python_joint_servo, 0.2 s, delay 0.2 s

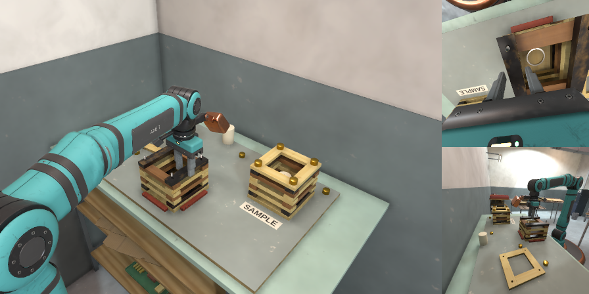R joints -25 -6 106 0 80 19, 540 224 142, 0 0 -100, -10 100 0, 41. Base. Camera 43 -439 789, 58 59 -57, 73 -69 2
arm.servo_j([-0.437, -0.113, 1.854, 0.001, 1.397, 0.337])
arm.gripper.move(0.041)
base.move(0.000, 0.000, 0.000)

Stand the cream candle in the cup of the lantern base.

arm.servo_j([-0.435, -0.030, 1.689, 0.001, 1.481, 0.512])
arm.gripper.move(0.059)
